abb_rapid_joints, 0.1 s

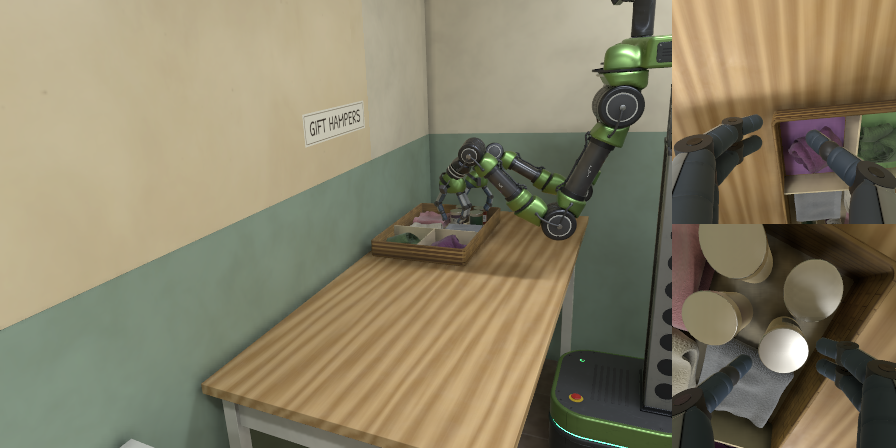R joints -5 13 108 15 -84 160, 579 -145 875, 0 0 -100, -88 -48 0, 64, tips 0 -41 146, 12 40 146, -12 40 146. L joints 13 17 121 16 -100 163, 546 297 967, 0 1 -100, 98 -21 0, 43, tips 0 31 145, 12 -29 147, -12 -29 147. Torso joints 568. Base. Camera 50 1968 1500, 47 -83 -29, -88 -47 -8
T_ROB_R: MoveAbsJ [-5.4,13.3,108.1,14.7,-83.5,160.3], vmax, fine, tool0;
T_ROB_R: g_MoveTo 63.7;
T_ROB_R: Set_thumb [0.0,-41.1,145.8];
T_ROB_R: Set_index [11.5,39.7,146.2];
T_ROB_R: Set_middle [-11.5,39.7,146.1];
T_ROB_L: MoveAbsJ [12.8,17.3,120.8,15.6,-100.3,163.3], vmax, fine, tool0;
T_ROB_L: g_MoveTo 42.8;
T_ROB_L: Set_thumb [0.0,30.6,145.4];
T_ROB_L: Set_index [11.5,-29.4,147.0];
T_ROB_L: Set_middle [-11.5,-29.2,146.9];
Set_torso [567.7];
Set_base [0.0,0.0,0.0];

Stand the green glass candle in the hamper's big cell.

T_ROB_R: MoveAbsJ [-5.4,13.9,108.9,14.7,-85.0,160.6], vmax, fine, tool0;
T_ROB_R: g_MoveTo 64.2;
T_ROB_R: Set_thumb [0.0,-41.0,145.8];
T_ROB_R: Set_index [11.5,40.1,146.2];
T_ROB_R: Set_middle [-11.5,39.6,146.1];
T_ROB_L: g_MoveTo 42.4;
T_ROB_L: Set_thumb [0.0,30.7,145.3];
T_ROB_L: Set_index [11.5,-29.3,147.1];
T_ROB_L: Set_middle [-11.5,-28.9,146.9];
Set_base [-0.2,0.2,0.0];
